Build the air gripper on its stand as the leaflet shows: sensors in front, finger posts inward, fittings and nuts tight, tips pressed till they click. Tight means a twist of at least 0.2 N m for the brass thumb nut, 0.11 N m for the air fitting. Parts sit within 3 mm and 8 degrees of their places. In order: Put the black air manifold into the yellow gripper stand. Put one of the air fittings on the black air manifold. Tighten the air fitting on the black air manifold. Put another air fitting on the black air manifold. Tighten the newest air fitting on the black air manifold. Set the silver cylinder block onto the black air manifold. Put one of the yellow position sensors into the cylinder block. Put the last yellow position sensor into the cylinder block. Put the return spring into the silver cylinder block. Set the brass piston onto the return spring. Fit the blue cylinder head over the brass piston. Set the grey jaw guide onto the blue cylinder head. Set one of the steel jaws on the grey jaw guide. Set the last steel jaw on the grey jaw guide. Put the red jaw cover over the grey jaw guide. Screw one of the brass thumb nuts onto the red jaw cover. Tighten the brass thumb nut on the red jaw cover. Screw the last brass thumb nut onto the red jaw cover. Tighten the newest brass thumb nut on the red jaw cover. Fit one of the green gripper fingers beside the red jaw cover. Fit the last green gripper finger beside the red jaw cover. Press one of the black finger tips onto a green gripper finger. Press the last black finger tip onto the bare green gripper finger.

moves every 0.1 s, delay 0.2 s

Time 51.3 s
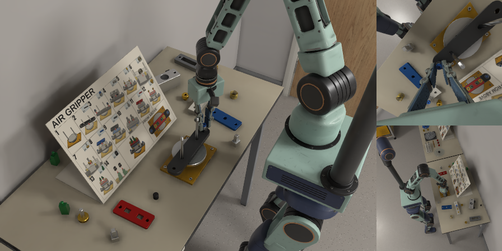C546 R512738482501600500409501458018e549588478

R499501499500556500500
R499501499500556500500
R499501500500555500500
R500501500500555500500e490499483
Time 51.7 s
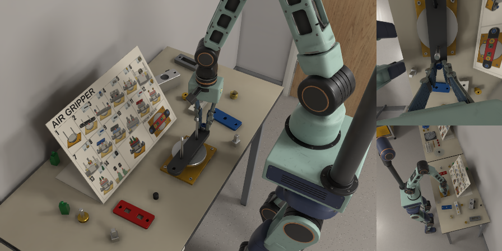C546 R512738482501600500409501541018e546587472

R500501500500556500500
R500500500501557500500
R500501500500556500500
R500501500500555500500
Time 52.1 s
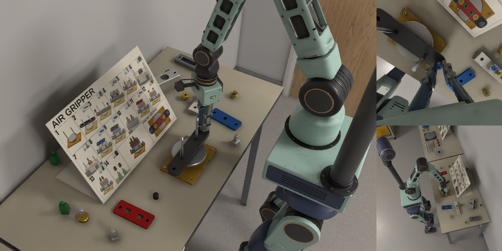C546 R512738482501600499471501596018e542587465

R500500500500555500500
R500501500500556500500
R500501500500556500500
R500501500500556500500
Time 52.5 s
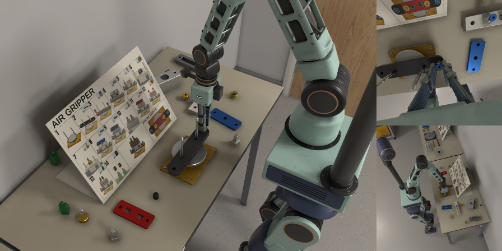C546 R512738482500600499552500585018e538587459

R500501500500556500500
R500501500500556500500
R500501500500555499500
R501501500500555499500
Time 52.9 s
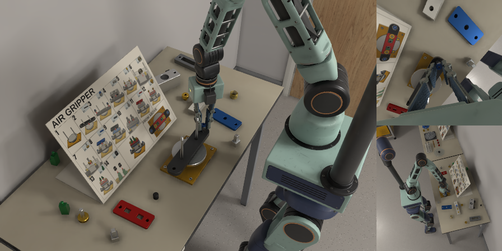C546 R512738481500600499599500517018e534588453

R501501500500556500500
R501501500500556500500
R501501500500556499500
R500501500500556499500e486510478
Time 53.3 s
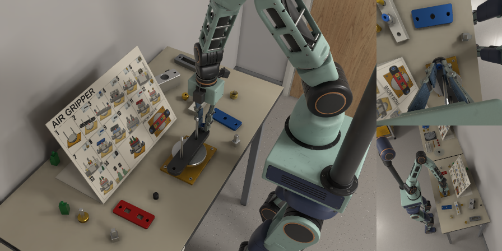C546 R512738481500600499578500438018e530590446

R500501500500548500500
R499501501500526500500
R500501501500508500500
hold
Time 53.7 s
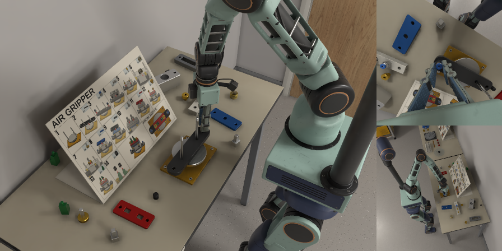C546 R512738481500600499517499401018e525593438

hold
R500500500500500500510
R500500500500500500508
hold
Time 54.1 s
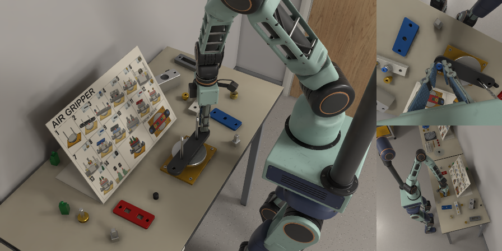C546 R512738481500600499514499401018e525594437

hold
R500497500
R500488500
R500478500
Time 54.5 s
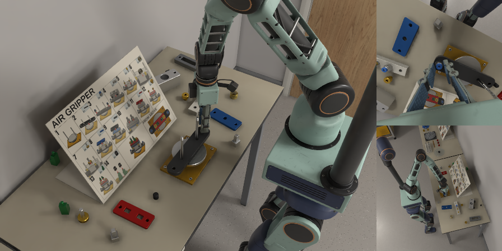C546 R512738481500600499514499401026e525594437

R500468500
R500463502500498500500
R500466507500494499500
R500476515500487499500
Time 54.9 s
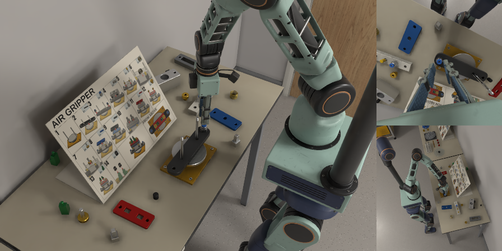C546 R512727482500600499514499401026e532589433

R499491527500477500500
R499505539500468500505
R498517547500461500500
R498524549500458500500
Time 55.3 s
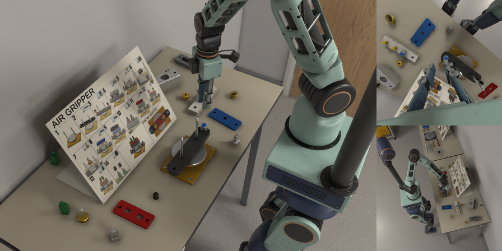C546 R512720493500600499546499411028e536585439

R499527549501458500500e480521547
R499528548501458501500e484522547
R499528544501461501500
R499525539501466501500
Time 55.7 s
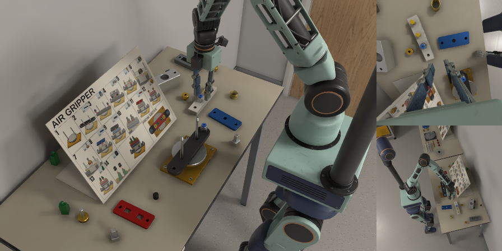C546 R511730511501600499586498449031e529592455

R499519528501476501500
R499511516501485501500
R499504506
R500501502
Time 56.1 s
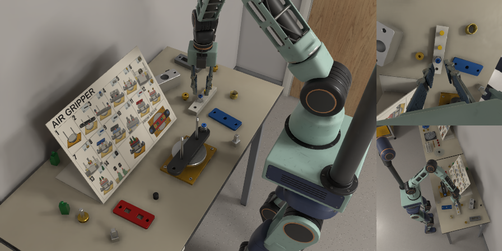C546 R511740526501600499600499490031e526601472

R500500500500500500500
hold
hold
R499510500
R499519500
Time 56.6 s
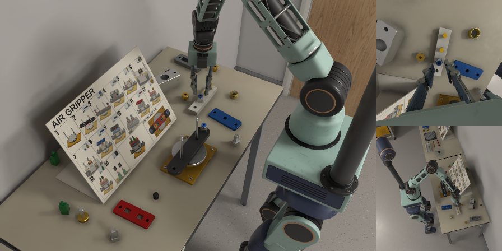C546 R511740527501600499600499494031e526602474

R500518501
R500510500
R500504500
hold
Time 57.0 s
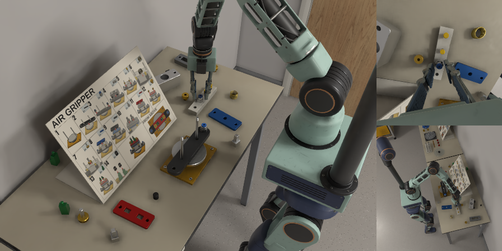C546 R511746527501600499600499494031e524605477

hold
hold
R500500500500500500479
R500500500
hold
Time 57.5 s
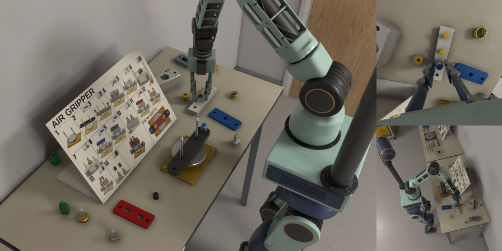C546 R511747527501600499600499494031e524606477

hold
hold
hold
R500493499500499500500
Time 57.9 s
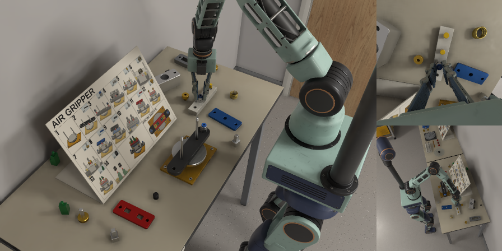C546 R511747527501600499600499494018e524606477

R500482498500497500500
R499466495500492500500
R497451491500484500500
R496442485500475500500
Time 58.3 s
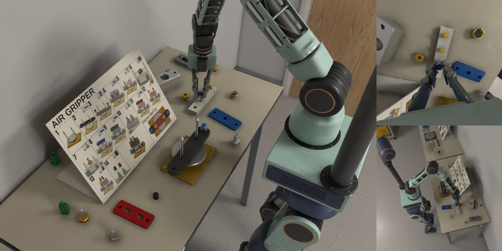C546 R511739526500600499600500500017e527601474

R495441480500467500500
R494445475500459499500
R493454471499452499500
R492468469499447499500
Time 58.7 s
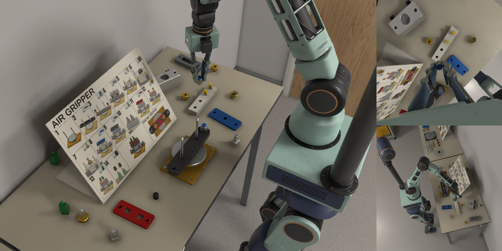C546 R509717519499600500593501538017e538589464

R492485468500446499500
R491495467500445499500
R492499468500446499500
R492500468499446500500
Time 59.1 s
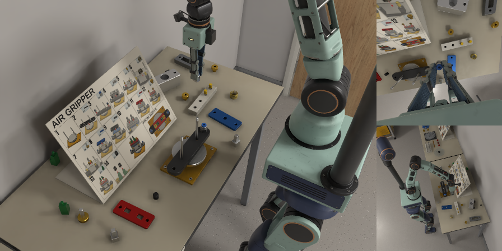C546 R505706506500600500538500593017e551580456

R492500468499446500500
R491499468500446500500
R492500468500446500500
R492500468499445500500
